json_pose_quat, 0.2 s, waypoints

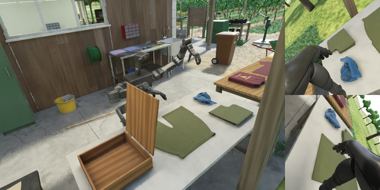R 376 3 152, 28 7 -96, 23 96 14, 96, tips 15 -12 123, 21 106 124, 4 106 125, -13 107 122, -28 104 102. L 381 466 419, 0 0 -100, -100 0 0, 96, tips 15 12 123, 21 -106 124, 4 -106 125, -13 -107 122, -28 -104 102. Base. Camera 1461 -901 982, -74 49 -47, 59 80 -9
{"right": {"position": [0.376, 0.003, 0.152], "rotation": [0.134, 0.123, 0.982, 0.053], "gripper": 0.096, "thumb": [0.015, -0.012, 0.123], "index": [0.021, 0.106, 0.124], "middle": [0.004, 0.106, 0.125], "ring": [-0.013, 0.107, 0.122], "little": [-0.028, 0.104, 0.102]}, "left": {"position": [0.381, 0.466, 0.419], "rotation": [0.001, 0.707, -0.707, 0.000], "gripper": 0.096, "thumb": [0.015, 0.012, 0.123], "index": [0.021, -0.106, 0.124], "middle": [0.004, -0.106, 0.125], "ring": [-0.013, -0.107, 0.122], "little": [-0.028, -0.104, 0.102]}, "base": [0.000, 0.000, 0.000]}

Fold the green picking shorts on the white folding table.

{"right": {"position": [0.345, -0.019, 0.128], "rotation": [0.059, 0.165, 0.985, 0.004]}}
